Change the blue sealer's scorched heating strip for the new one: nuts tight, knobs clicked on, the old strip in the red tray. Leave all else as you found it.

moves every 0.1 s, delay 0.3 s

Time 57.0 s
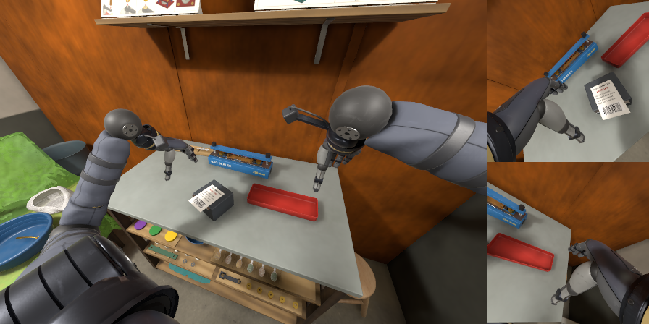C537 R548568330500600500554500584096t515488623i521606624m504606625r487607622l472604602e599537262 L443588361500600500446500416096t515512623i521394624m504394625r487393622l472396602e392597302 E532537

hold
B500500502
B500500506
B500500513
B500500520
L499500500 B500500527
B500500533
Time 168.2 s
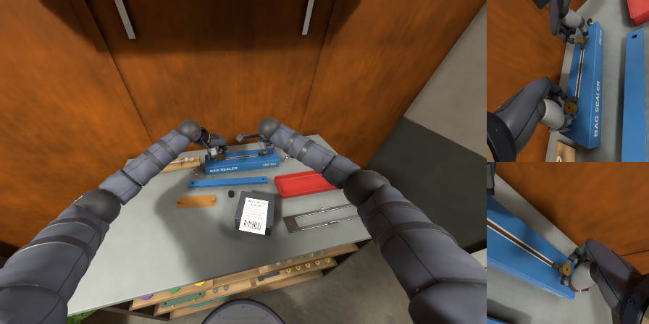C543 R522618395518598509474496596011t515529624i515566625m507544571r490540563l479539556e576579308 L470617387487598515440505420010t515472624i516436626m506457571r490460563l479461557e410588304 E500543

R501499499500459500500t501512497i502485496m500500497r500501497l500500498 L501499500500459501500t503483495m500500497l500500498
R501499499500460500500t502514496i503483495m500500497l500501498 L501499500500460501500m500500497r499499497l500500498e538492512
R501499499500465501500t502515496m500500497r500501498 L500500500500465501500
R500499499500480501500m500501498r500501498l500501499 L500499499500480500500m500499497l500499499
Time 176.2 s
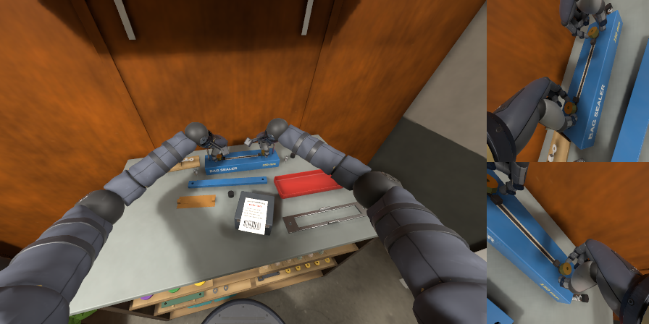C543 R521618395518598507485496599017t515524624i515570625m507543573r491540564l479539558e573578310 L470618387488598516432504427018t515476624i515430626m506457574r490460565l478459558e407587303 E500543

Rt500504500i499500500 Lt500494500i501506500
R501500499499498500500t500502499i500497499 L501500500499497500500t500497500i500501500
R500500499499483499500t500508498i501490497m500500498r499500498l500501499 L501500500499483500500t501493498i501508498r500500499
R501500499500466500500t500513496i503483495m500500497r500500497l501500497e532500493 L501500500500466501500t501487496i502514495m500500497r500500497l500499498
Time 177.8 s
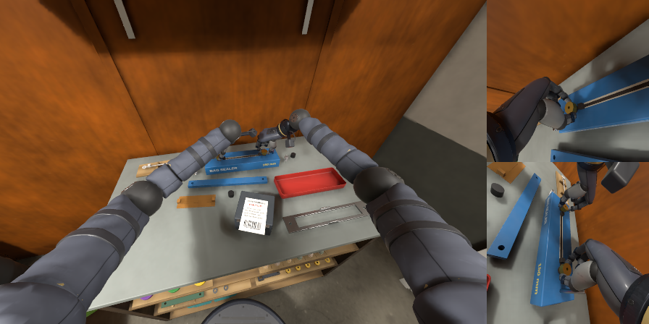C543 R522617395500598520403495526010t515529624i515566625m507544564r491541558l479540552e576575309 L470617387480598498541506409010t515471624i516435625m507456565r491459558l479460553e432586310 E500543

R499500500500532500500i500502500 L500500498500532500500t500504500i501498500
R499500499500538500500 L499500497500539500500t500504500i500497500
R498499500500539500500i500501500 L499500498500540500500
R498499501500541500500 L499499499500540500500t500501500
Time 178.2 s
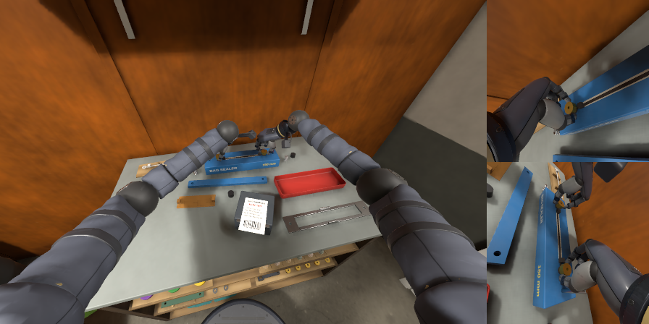C543 R522617395505598519413495548014t515527624i516568625m507543566r491540558l478539553e580576308 L470617387480598502517505402014t514474624i516432626m507457567r491460559l479461554e425587309 E500543

R499499502500544500500 L499500499500543499500m500500502r500500502l500500502e468495490
R499499502501546500500 L499500498500546499500m500500504
R498499502501547500500t500499500 L498499499500546499500m500500505r499499504
R499500501500542500500t500503500i499497500m499500508r499500508l500500507 L498499500500542499500t501495500i500506499m500500505r499499506l501500505
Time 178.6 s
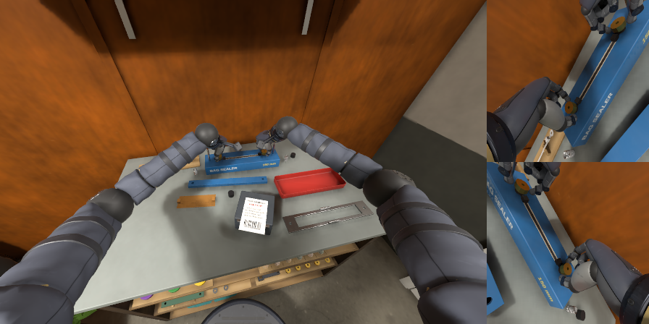C543 R522617395515598512456496590015t515527624i516569625m507544566r491540558l478539553e579576308 L470617387484598513457505410018t514476624i516430626m507457568r491460560l479461554e411587304 E500543

R500500501500525500500 L498499501500525499500
Ri500501500 Li499506500l500500503
Ri501497499r500501501l501500501 Lt500501500i499500500
R501500499500496499500t501509498i501490498m500500498r500501498l501500498 L501500500500495500500t501494498i501506498m500500499r500500499l500500499
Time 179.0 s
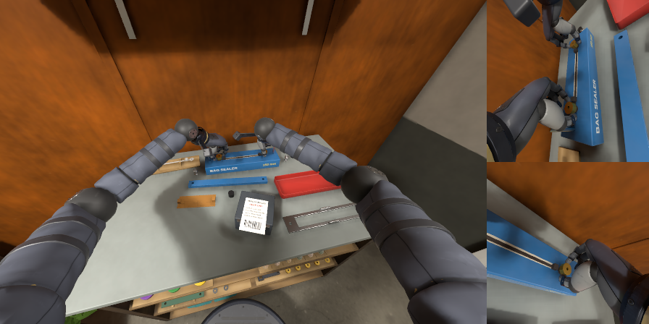C543 R522617395519598503510495599013t515528624i515568625m506543572r490539565l478539559e568576311 L470617387494598519416505446013t515473624i516433625m507457574r490460566l479461559e406584303 E500543

R500500499500479499500t501515496i502484496m500500497r500500497 L501500501500479500500t501487496i502512496m500500497r500500497l501500497e503507498
R500500499499463500500t500509497i501491498m500500497r500500497l501500497 L501500500500463500500t502482495i503516495
R502500498499455501500t500507498i501495499m500500497r500500497 L502500500500455500500t501484496m500500497r500500497l501499497
R502500498500453501500t500508498i501493499m500500497r500500497l501501497 L502500501500454500500m500500497r500500497
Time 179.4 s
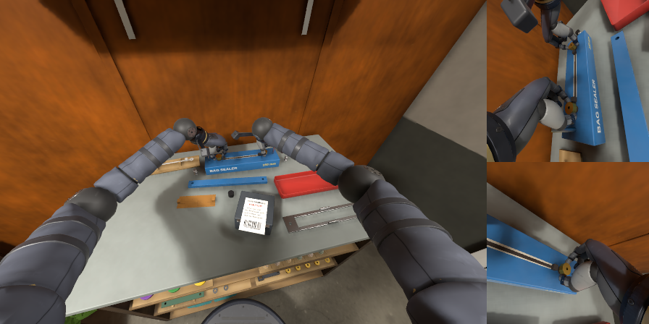C543 R522617395520598505498495600011t516529624i515566625m506543572r490540564l479539558e571576311 L470617387492598518423505436011t515472624i516435625m507457573r490459565l479461559e407586303 E500543

R502500499500456501500t500510498i501491498m500500497r500500497 L502499501500456500500t502485496m500500497l501500498
R502500499500459501500t499511497i501488497m500500497r500500497l500500498e510494498 L501500501500459500500t503485496i501516495m500500497r500500497l500500498
R502500500500461501500t499513496i501487496m500500497r500501497l500500498 L501500501500461501500
R502500500500461501500t500514496i502486496m500500497l500500498 L500500501499462501500m500500497r500499497l500500498
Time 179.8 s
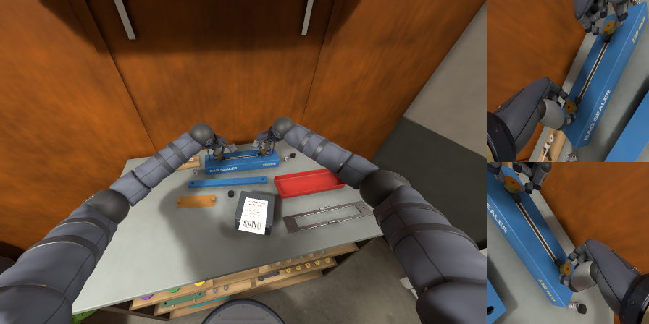C543 R522617395513598515437496578011t516530624i516567625m506543568r490540561l479540555e581576307 L470617387483598509479505402010t514471624i517435625m507457569r490459562l479460555e415589305 E500543

R501499500501464501500t499514496r500501498l500501498 L500500501499464501500
R500499500501477501500m500501498r500501498 L500500500500477501500m500500497r500499497l500499498
Rt499510497i502489497r500501499 Lt502489497i502512497r500500499
Rt499504499i500496499m500500501r500500501 Lt501496499i501504499m500500501l500500501
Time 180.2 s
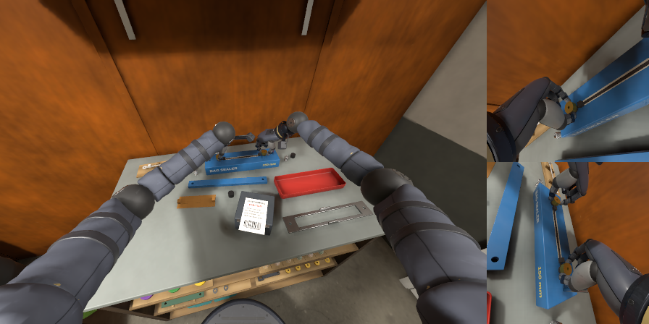C543 R522618395502598520406495533010t517530624i515566625m506543564r490541558l479540552e578575309 L470617387481598498534505406010t515471624i515435625m507457565r490459558l479460553e431587309 E500543

Rt500499500i500501500l500499501 L500500499499501500500t500501500i500499500r500500501
R499500500t500498500i500503500 Lt500502500i500498500r500500501
Lt500503500i500498500
hold
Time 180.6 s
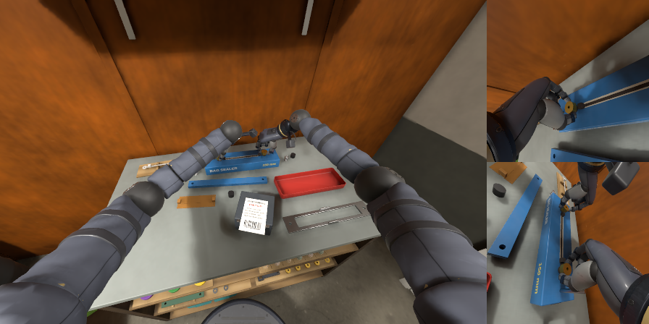C543 R522617395500598520404495526012t517529624i515567625m506544564r490541558l478540552e576575309 L470617387480598497540505409011t515471624i515433625m507457565r490459558l478460553e433587310 E500543

hold
R500500500499517499500 L500500500500516500500
R499501500499533499500 L499500499500532500500
R497500499501539500500i500499500e514509493 L498499498500539500500t500501500m500500504r500500502l500500502e459504490
